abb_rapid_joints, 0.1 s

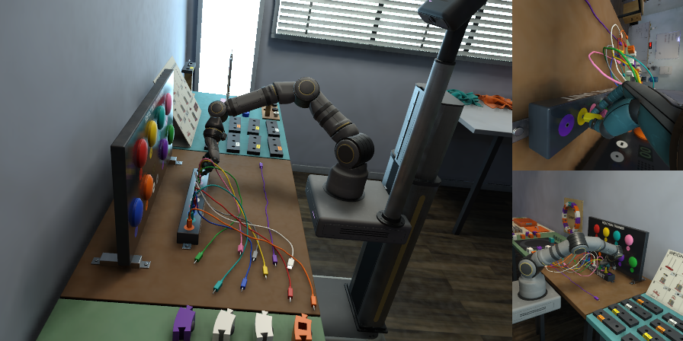R joints 47 55 54 80 4 60 -144, 562 15 63, 52 22 -83, -49 87 -8, 0, tips 8 33 102, 13 50 105, 5 38 53. Torso joints 450. Base. Camera 474 1201 734, -7 -88 -48, -99 2 12
MoveAbsJ [47.4,54.8,53.5,79.6,4.5,60.4,-143.7], vmax, fine, tool0;
g_MoveTo 0.0;
Set_thumb [7.9,33.1,102.4];
Set_index [13.3,50.4,105.4];
Set_middle [5.5,37.8,52.7];
Set_torso [450.3];
Set_base [0.0,0.0,0.0];

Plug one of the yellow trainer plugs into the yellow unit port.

MoveAbsJ [47.2,54.5,53.3,79.3,4.1,60.5,-143.3], vmax, fine, tool0;
Set_thumb [11.9,45.0,97.4];
Set_index [15.9,35.4,99.4];
Set_middle [5.4,37.8,52.6];
Set_base [0.1,0.0,0.0];
